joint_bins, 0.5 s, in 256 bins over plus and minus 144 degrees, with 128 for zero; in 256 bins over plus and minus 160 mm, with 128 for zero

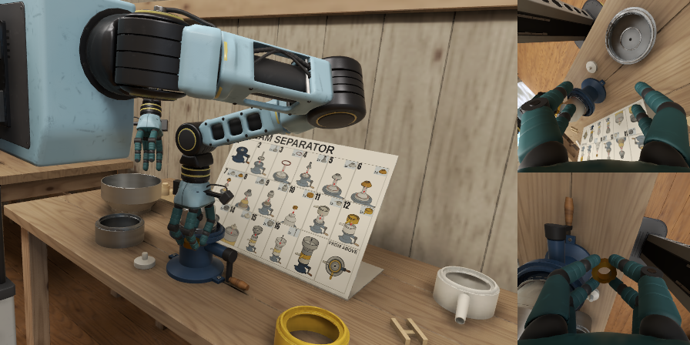R joints 87 33 -116 128 69 -70 -92, 298 -80 131, 1 1 -100, -98 -19 -1, 10, tips 19 -12 130, 19 14 131, -19 15 130, -19 -14 130. L joints 69 63 -76 101 -73 89 77, 412 233 229, -28 -35 -89, 69 58 -44, 84, tips 19 50 131, 19 -50 132, -19 -50 132, -19 51 132. Torso joints 744. Base. Camera -249 -660 473, 77 59 -22, 62 -78 9

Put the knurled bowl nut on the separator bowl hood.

134 120 138 116 143 122 96 0 128 128 128 128 128 128 128 128 128 128 128 128 123 126 126 119 147 125 147 191 128 128 128 128 128 128 128 128 128 128 128 128 129 128 128 128
